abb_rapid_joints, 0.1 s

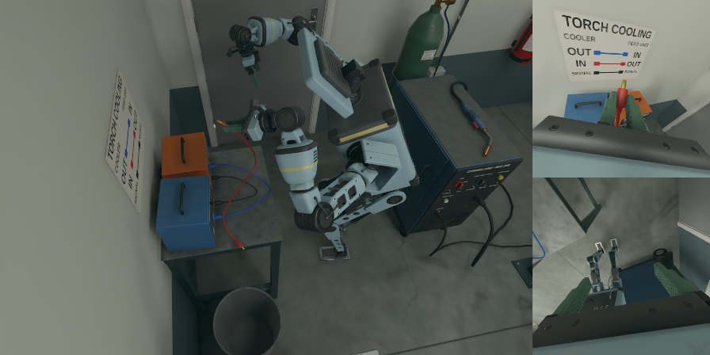R joints 153 36 -104 76 -53 115 -136, 498 -250 1131, -31 1 -95, 0 -100 -1, 110. L joints 131 51 -44 107 -112 87 -144, 557 278 1330, 91 -21 -36, -22 -98 0, 17. Torso joints 370. Base. Camera 412 1012 2049, 2 -60 -80, -100 -3 -1
T_ROB_R: MoveAbsJ [152.8,35.6,-103.7,76.2,-52.7,115.3,-135.9], vmax, fine, tool0;
T_ROB_R: g_MoveTo 110.0;
T_ROB_L: MoveAbsJ [131.4,51.5,-44.4,106.8,-112.4,87.2,-144.1], vmax, fine, tool0;
T_ROB_L: g_MoveTo 16.6;
Set_torso [369.9];
Set_base [0.0,0.0,0.0];

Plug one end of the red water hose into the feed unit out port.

T_ROB_L: MoveAbsJ [128.1,49.5,-47.1,109.3,-111.6,89.0,-141.1], vmax, fine, tool0;
T_ROB_L: g_MoveTo 0.4;
Set_base [0.0,0.2,0.0];
